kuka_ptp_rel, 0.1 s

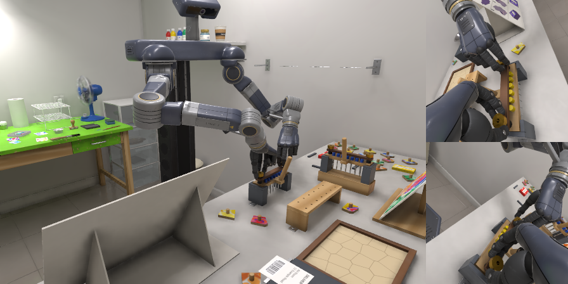R joints 37 75 -96 79 111 -64 -68, 466 -77 112, 0 0 -100, -19 98 0, 19, tips 15 27 125, 24 58 126, 7 64 126, -10 40 66, -22 39 60. L joints 42 44 -70 96 59 -75 -26, 470 70 113, 0 1 -100, -43 90 1, 16, tips 16 -29 125, 24 -60 125, 6 -61 124, -10 -43 56, -22 -42 51. Torso joints 615. Base. Camera 1007 -827 509, -69 66 -29, 70 72 -1

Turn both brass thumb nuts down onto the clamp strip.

R: PTP_REL {A1 1.28, A2 2.48, A3 -3.40, A4 3.66, A5 -2.81, A6 6.57, A7 10.61}
R: GRIP(1.1)
R: SET_thumb({thumb_x 0.2, thumb_y 4.3, thumb_z -2.1})
R: SET_index({index_x -0.2, index_y -1.5, index_z -1.2})
R: SET_middle({middle_x 0.1, middle_y -2.7, middle_z -1.4})
L: PTP_REL {A1 -1.65, A2 1.86, A3 0.54, A4 -3.51, A5 4.92, A6 -2.12, A7 -8.45}
L: GRIP(1.5)
